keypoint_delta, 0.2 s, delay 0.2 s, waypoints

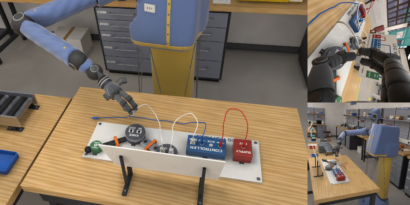R -127 873 878, 68 44 -58, 11 -85 -52, 7, tips 0 -18 158, 15 8 160, -15 15 159. Base. Camera 1028, -3 68 73, 100 5 0

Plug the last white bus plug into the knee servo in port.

R476535464552446539536472534t500516489i500486492m500486493 B500500499
